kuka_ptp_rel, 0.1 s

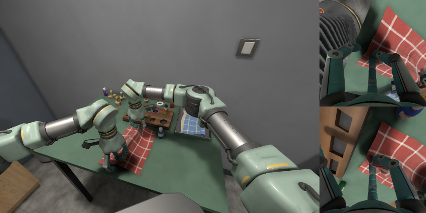R joints 91 14 -95 66 -126 104 55, 620 -86 51, 8 -6 -99, -82 57 -10, 72, tips 0 -115 125, 8 2 146, -9 4 146. L joints 84 20 -85 103 -130 113 70, 457 40 49, -4 -3 -100, 90 43 -5, 23, tips 0 8 146, 35 -20 147, -8 -6 147. Torso joints 261. Base. Head -19 35. Camera 111 -28 534, 78 -26 -57, -32 -95 0

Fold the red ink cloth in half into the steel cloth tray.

R: PTP_REL {A1 1.22, A2 0.05, A3 -0.06, A4 0.01, A5 0.54, A6 0.95, A7 -0.62}
R: GRIP(57.7)
L: PTP_REL {A1 1.22, A2 -0.04, A3 0.40, A4 -0.10, A5 0.85, A6 0.82, A7 -0.38}
L: GRIP(8.6)
